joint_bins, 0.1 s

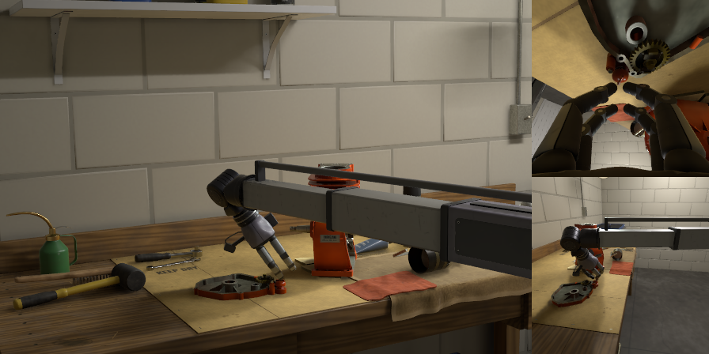R joints 32 258 260 -29 -107 27, 776 -590 60, -49 -25 -83, 45 -90 0, 7, tips 18 -12 147, 18 12 146, -18 12 147, -18 -12 147. Torso joints 799. Camera 246 1074 531, 32 -94 -14, -95 -32 -2

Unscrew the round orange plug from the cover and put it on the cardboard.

128 127 127 130 130 129 15 128 128 128 128 128 128 128 128 128 128 128 128 127
